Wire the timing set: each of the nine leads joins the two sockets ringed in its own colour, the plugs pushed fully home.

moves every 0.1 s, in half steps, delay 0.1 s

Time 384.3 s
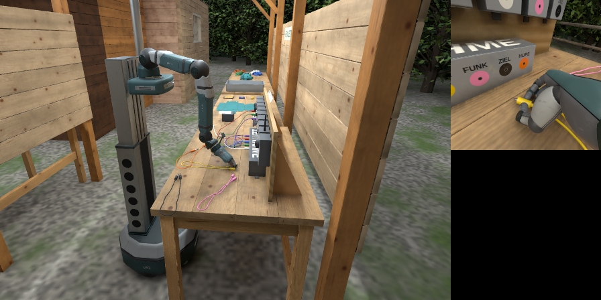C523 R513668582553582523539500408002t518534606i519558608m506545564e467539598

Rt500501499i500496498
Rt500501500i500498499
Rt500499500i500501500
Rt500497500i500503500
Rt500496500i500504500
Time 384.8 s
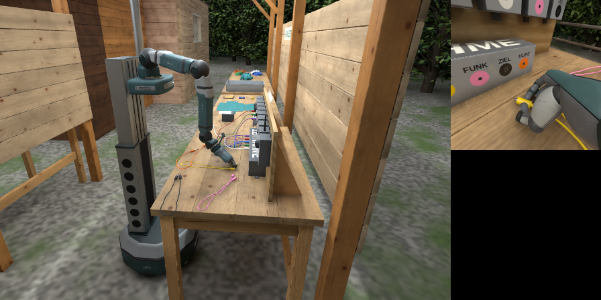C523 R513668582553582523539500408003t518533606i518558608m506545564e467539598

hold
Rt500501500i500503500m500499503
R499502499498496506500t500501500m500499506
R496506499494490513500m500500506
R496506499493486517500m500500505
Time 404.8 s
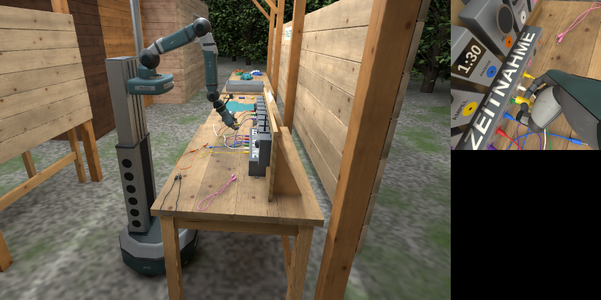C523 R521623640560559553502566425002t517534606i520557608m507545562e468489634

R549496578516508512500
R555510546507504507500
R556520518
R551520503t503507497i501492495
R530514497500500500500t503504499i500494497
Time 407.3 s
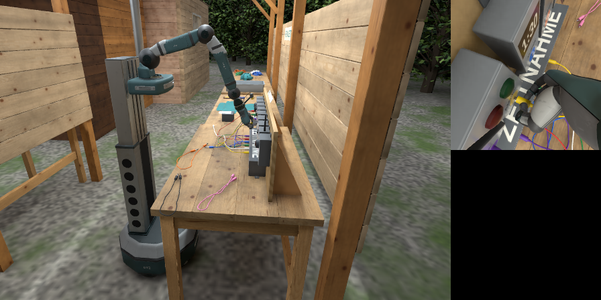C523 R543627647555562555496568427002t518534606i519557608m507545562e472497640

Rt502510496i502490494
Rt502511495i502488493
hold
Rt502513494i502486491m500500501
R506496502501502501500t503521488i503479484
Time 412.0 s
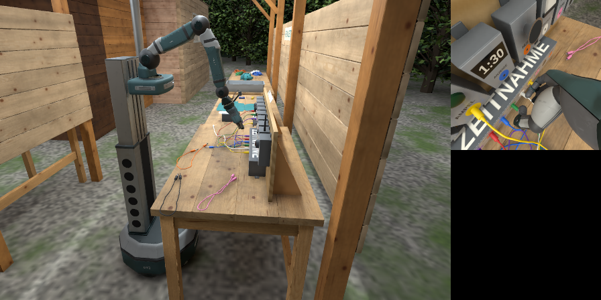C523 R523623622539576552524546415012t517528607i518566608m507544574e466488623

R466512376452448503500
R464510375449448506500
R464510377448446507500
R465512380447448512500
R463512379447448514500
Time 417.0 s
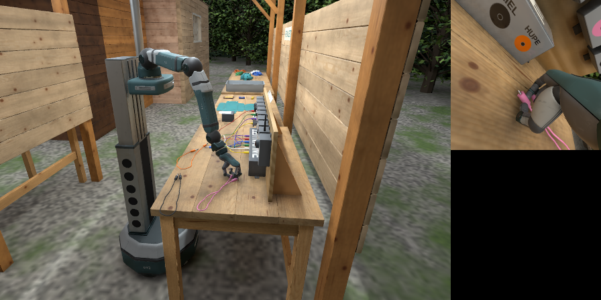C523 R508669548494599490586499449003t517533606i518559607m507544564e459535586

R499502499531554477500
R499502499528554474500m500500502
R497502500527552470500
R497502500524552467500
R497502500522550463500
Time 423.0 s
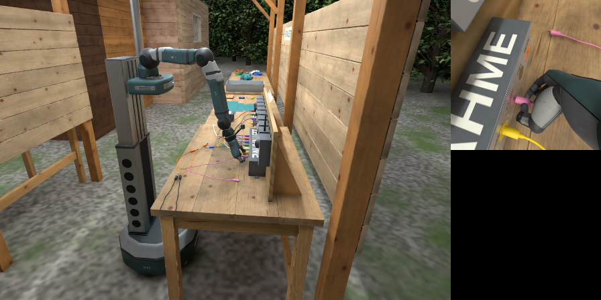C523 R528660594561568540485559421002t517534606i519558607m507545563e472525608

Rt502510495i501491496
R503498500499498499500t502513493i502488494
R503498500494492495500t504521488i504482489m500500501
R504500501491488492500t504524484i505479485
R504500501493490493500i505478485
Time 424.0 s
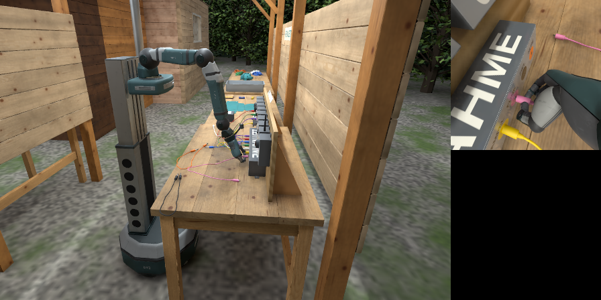C523 R529660594562568540492556418000t517536606i518558607m507545563e472526608

R517494499
R517492499
R518494500
R517498502
R517498499
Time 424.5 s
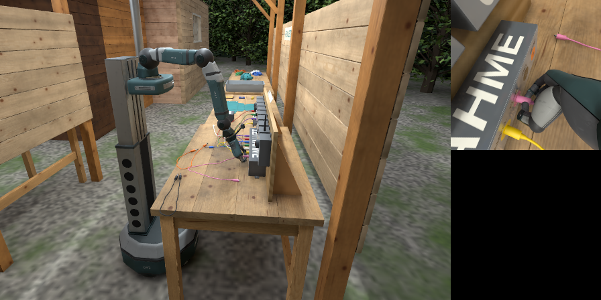C523 R530660594561568540492556418000t517537605i518559607m507545563e472526609

R515496495
R517496496
hold
R517496499
hold
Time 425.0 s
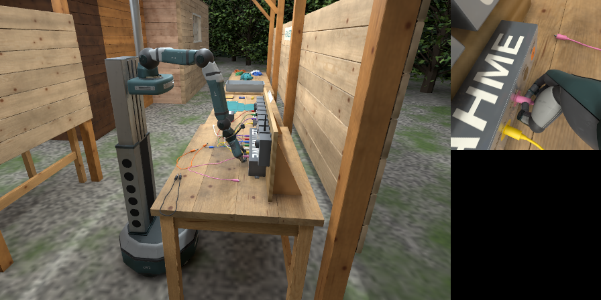C523 R530660594562568540492556418000t517536605i518558607m507545563e472526609

hold
R513496498t504520488i505480487
R508498499t504517490i504482489
R503498500500500500500t503515491i503484491
R500500500t502511494i502488494
R500500500t500504498i500496498
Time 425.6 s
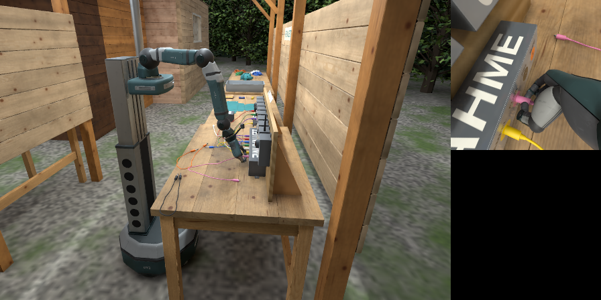C523 R530660594562568540492556418001t517535606i518558608m507545563e472526608

Rt500499500i500501500
Rt500497500i500503500
Rt500496500i500504500
Rt500495501i499505500m500499505
Rt500497500m500498507
Rm500499509
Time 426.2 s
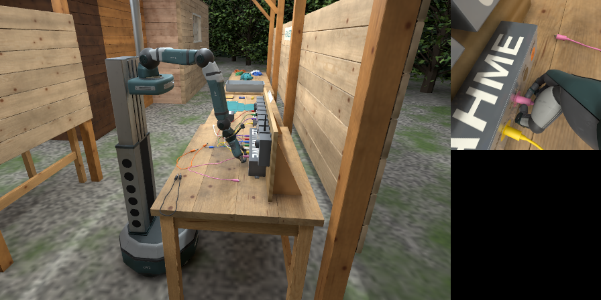C523 R530660594562568540492556418009t517529607i518564608m507543567e472526608

Rt501500500
hold
Rm499501503
Rm499501503
Ri500499500m499501503
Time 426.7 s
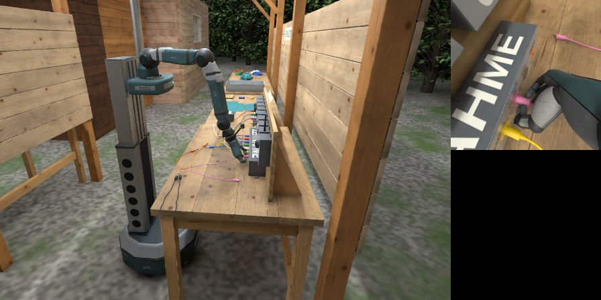C523 R530660594562568540492556418010t518529607i517565608m506543573e472526608

Rm500501503
R490496499
R471490496500504500500
R454482494t500498500i500501500m500499500
R440474498500506500500m500500499
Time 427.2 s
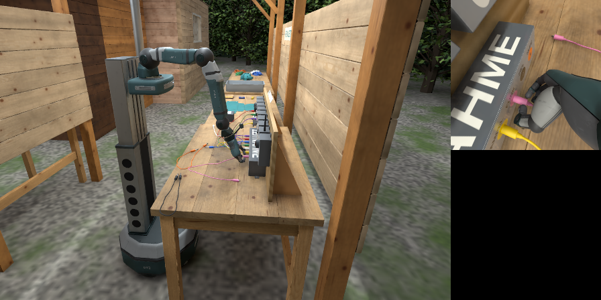C523 R526659594562568539491556418010t518529607i517565608m506544576e472523607

R438462501500506500500
R442442505m500500499
R452424506500504500500
R461414505
R463416497497498500500
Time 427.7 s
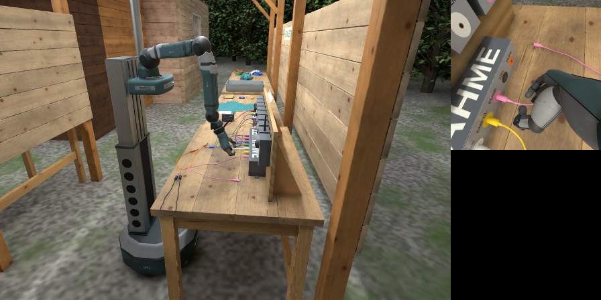C523 R511642594564568536487556418012t518528607i518566608m506544575e467505605

R457426486490492502500
R444454464480482504500
R431490436469470507500
R423518418461462511500
R420528413457460515500
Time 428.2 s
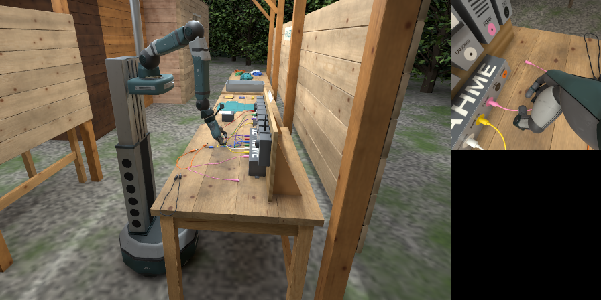C523 R497633585556576534499541409012t518528607i518566608m506544575e458496596

R420528413454460518500
R417528413455460521500
R418526411455462524500
R418528411455462530500
R418528411455462532500
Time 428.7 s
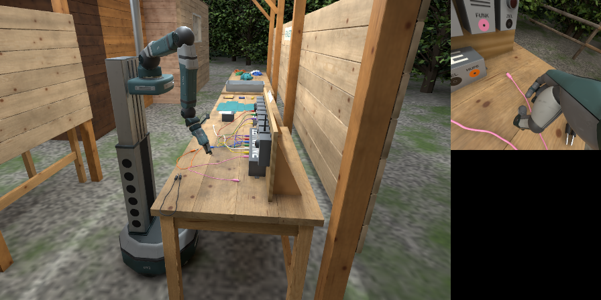C523 R474642560528595513532503405012t518528607i518566608m506544575e447504579

R417530413455462535500
R418530414456462538500
R418530414457462542500
R418530414457462545500
R417532416459462546500
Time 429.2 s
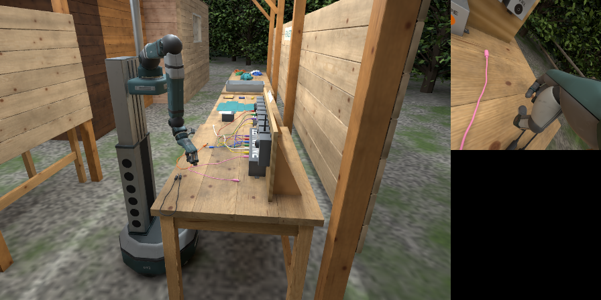C523 R452650537495598479564487424012t518528607i517566608m506544575e434513567

R417532419462464549500
R422532423465468549500
R432526432470472543500
R447520448477478535500
R465512467484486524500
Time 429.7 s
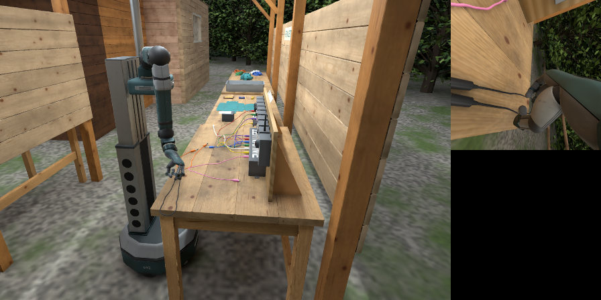C523 R435656518471582450584497446012t518528607i517566608m506544575e423524560

R482506484492494512500
hold
hold
hold
R506520514500498500500t500502499i500498499
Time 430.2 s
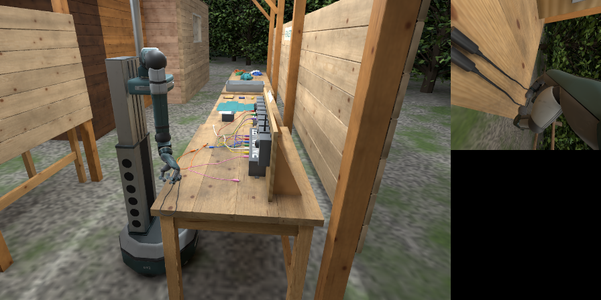C523 R432657515467577445586501450012t518528607i517566608m506544575e421526559

R514540526500496500500t500506498i501495498m500500498
R516546527500494500500t500502499i500498499m500500499
R511538518t500505498i501495498m500500498
R505532510t500499500i500499500m500500501
R502526504t501503499i501495499m500500499
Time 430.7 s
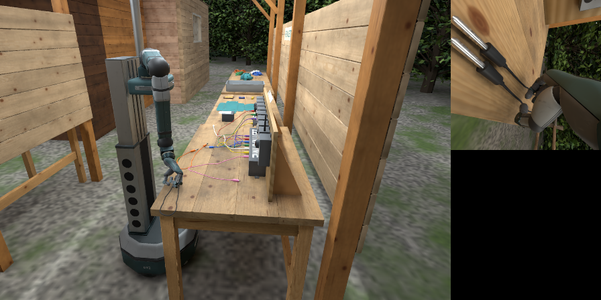C523 R434667520469577444588501452004t518533605i518561606m506543573e424535560

R501516501t500499501i500500501m500500501
Rt500499502i500502502m500500501
Ri499504502
Rt500503502i500498502
hold
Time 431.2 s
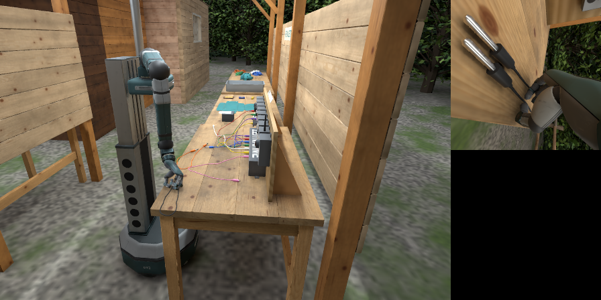C523 R434668520469577444588500452003t517533606i518560607m506543574e424537561

Rt500503501i500496501
Rt500503500i500496501
Rt501503500i501496501
Ri501496501
Rt501502500i501496500
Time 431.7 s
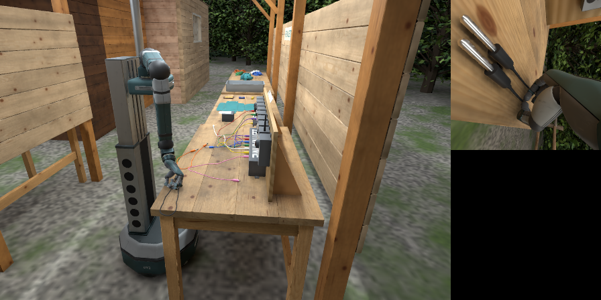C523 R435668519469577443588500452000t517538606i519555608m506543574e424537561

Rt500503500i500496500
Rt500504500i500496500
Rt500504500i500496500
Rt500504500
Rt501502499i501496499
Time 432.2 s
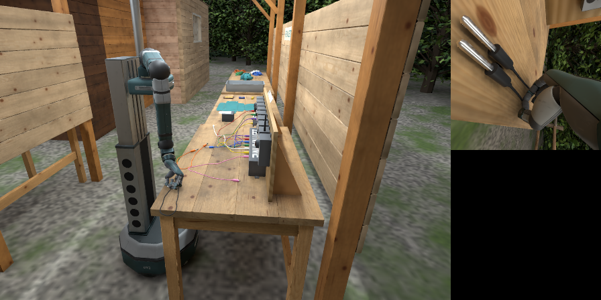C523 R435668520469577444588500452000t517540607i519553608m506543574e424537561

Rt501504497i501496498
Rt502508494i502492495m500500497
Rt502512492i502489493
Rt501512493m500500497
Rm500500497
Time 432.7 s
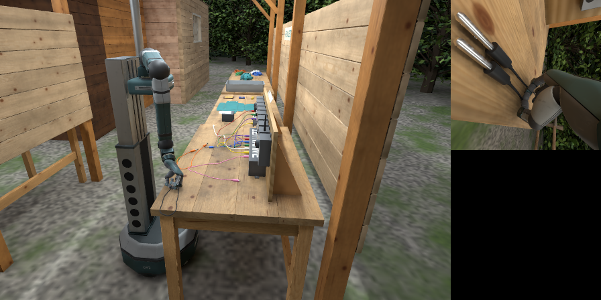C523 R435668520469577444588500452000t518541606i519553607m506543570e424537561

R497508503m500500497
Rm500500497
Rm500500497
R497506495m500500497
R496506478500502500500m500500497
R496506462500504500500
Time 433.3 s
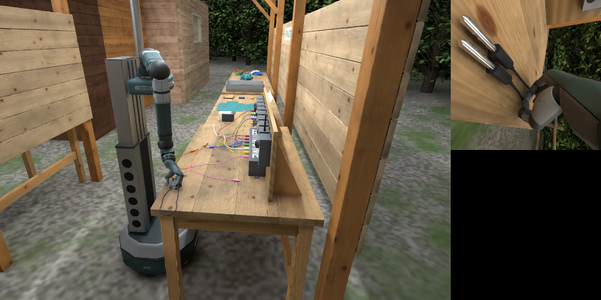C523 R435668519469577444588500452000t517541606i519553607m506544566e423537560

R497506455m500501498
R496506453500504500500
R494506455m500501499
R494506455500504500500
R494506455
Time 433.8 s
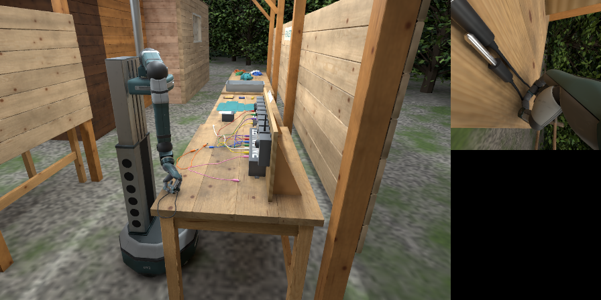C523 R434668507467577445586500449000t517541606i519553607m506545563e421538560

R495498461501502501500t502510494i502491495
R496484475t501502498i501499498m500500503
R501466487t500492499i499509500m500497506
R503452503t500487501i498513500m500499510
R503456505t500487502i498512501m500499507
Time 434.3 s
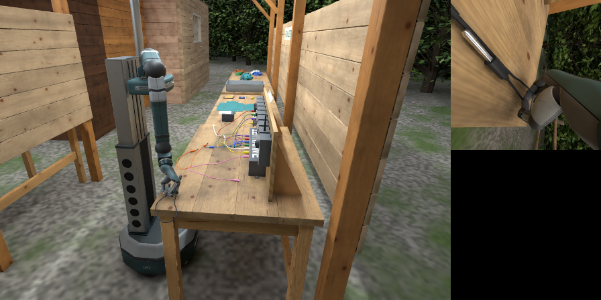C523 R434664502466577446586501448000t518537605i519557607m506543568e420532559

Rt500493501m500501505
R500494500
Rt500500499
hold
R500492506t500499500
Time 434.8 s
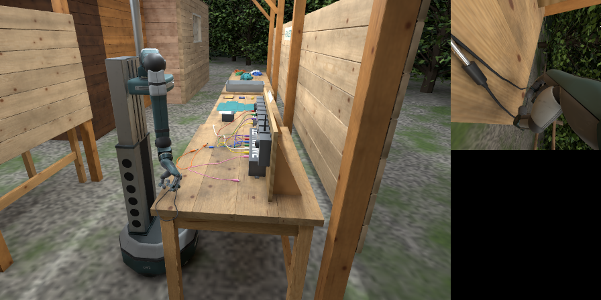C523 R434659503467577446586501448012t518528606i517567608m507543574e420529559

R503472518500498500500
R507468544500496500500
R513484581497492500500
R518504612500488500500
R520512622500486500500
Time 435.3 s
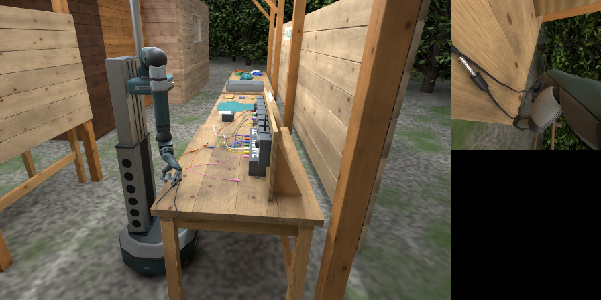C523 R436655515469577444588500452013t518527607i517567608m507544574e425524561

R517514611500486500500
R512512589500488500500
R509508559500492500500
hold
R502502507500498500500
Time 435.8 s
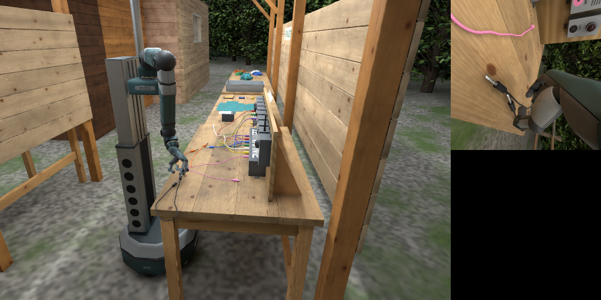C523 R439657537475577441592500461013t518527607i517567608m507544574e431527564

hold
hold
R505518512500498500500
R510534522500496500500
R510542525500494500500
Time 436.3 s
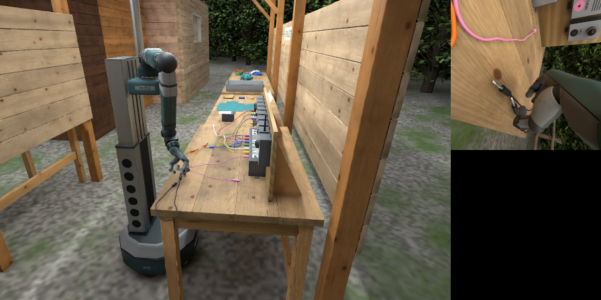C523 R441662540476577440593500463013t518527607i517567608m507544574e433531564

R508538521
R504534514
R503528505500498500500
R501516501
R503506500
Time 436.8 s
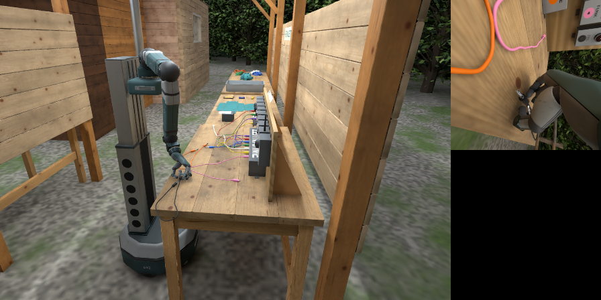C523 R442668542477576440594500465013t517527606i517567607m507544574e434539566

Rt501505500i501495500
hold
hold
Ri500496500
Rt500502500i500496500
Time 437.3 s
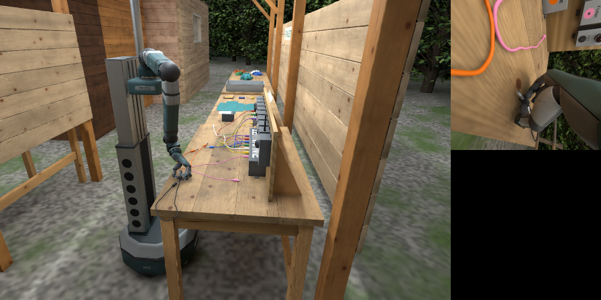C523 R442668542478576440594500465006t517532606i518562607m507544574e434539566

Ri500496500
Rt501503500i501496500
Rt501500500i500499500
Rt501502499i501497499m500500497
Rt501503498i501495498
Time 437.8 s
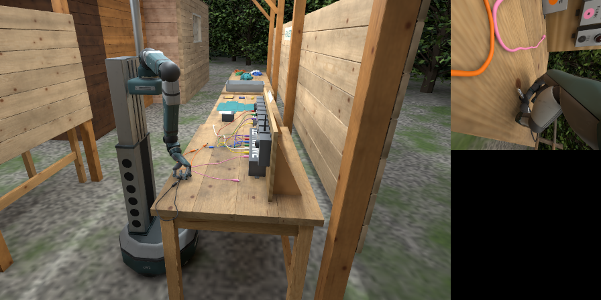C523 R442668542478576440594500465004t517533606i518561607m507544574e434539566

Rm500500497
Rt501504499i501494498m500500497
Rt500504499m500500497
Rm500500497
Rm500500497
